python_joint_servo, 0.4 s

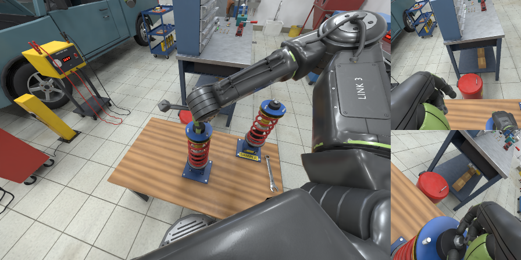R joints 116 37 -117 131 66 -86 119, 417 -156 1028, 0 0 -100, 91 -42 0, 14, tips 17 27 106, 17 68 108, 6 43 74, -10 41 65, -21 40 57. L joints 123 18 -61 84 95 -96 72, 405 -34 1403, -8 -36 -93, -98 20 0, 44, tips 15 -6 124, 15 -87 126, 6 -43 74, -10 -40 66, -22 -39 60. Torso joints 459. Base. Camera 96 -26 1423, 60 -22 -77, -34 -94 0
right.servo_j([2.033, 0.653, -2.044, 2.288, 1.148, -1.497, 2.085])
right.gripper.move(0.014)
right.move_thumb(0.017, 0.027, 0.106)
right.move_index(0.017, 0.068, 0.108)
right.move_middle(0.006, 0.043, 0.074)
right.move_ring(-0.010, 0.041, 0.065)
right.move_little(-0.021, 0.040, 0.057)
left.servo_j([2.154, 0.307, -1.066, 1.473, 1.658, -1.667, 1.249])
left.gripper.move(0.044)
left.move_thumb(0.015, -0.006, 0.124)
left.move_index(0.015, -0.087, 0.126)
left.move_middle(0.006, -0.043, 0.074)
left.move_ring(-0.010, -0.040, 0.066)
left.move_little(-0.022, -0.039, 0.060)
torso.move(0.459)
base.move(0.000, 0.000, 0.000)

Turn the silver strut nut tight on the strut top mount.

right.servo_j([2.102, 0.950, -2.151, 2.306, 1.093, -0.928, 1.161])
right.move_ring(-0.010, 0.041, 0.066)
right.move_little(-0.021, 0.040, 0.059)
left.servo_j([2.154, 0.307, -1.066, 1.470, 1.657, -1.667, 1.247])
left.gripper.move(0.045)
left.move_thumb(0.014, -0.006, 0.125)
left.move_ring(-0.010, -0.040, 0.065)
left.move_little(-0.021, -0.039, 0.060)
